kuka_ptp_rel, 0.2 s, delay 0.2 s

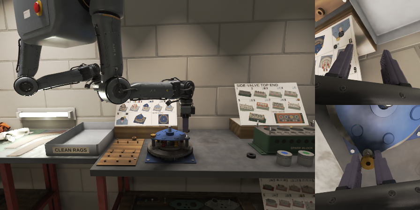R joints -4 -1 20 97 5 -93 40, 382 -378 144, 0 0 -100, 91 42 0, 27. L joints -17 11 -20 128 36 -89 -21, 365 198 259, 32 -5 -95, 14 99 0, 52. Torso joints 672. Base. Camera -397 -722 419, 82 54 -18, 55 -84 -2

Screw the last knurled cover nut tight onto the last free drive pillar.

R: PTP_REL {A1 0.16, A2 -0.10, A3 0.15, A4 -1.86, A5 0.00, A6 1.75, A7 -0.16}
R: GRIP(0.0)
